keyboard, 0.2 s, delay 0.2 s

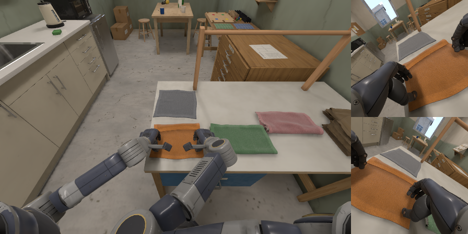R 100 574 343, -15 98 14, 1 -14 99, 38, tips 15 20 124, 21 73 125, 4 73 126, -13 74 122, -28 75 110. L -84 573 343, 16 98 14, 0 14 -99, 38, tips 15 -20 124, 21 -73 125, 4 -74 125, -13 -74 122, -28 -76 109. Base. Head 0 48. Camera 1419, 0 74 67, 100 0 0

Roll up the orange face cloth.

R> f14 s1 k1 x1 L> a1 f13 s1 k1 x1
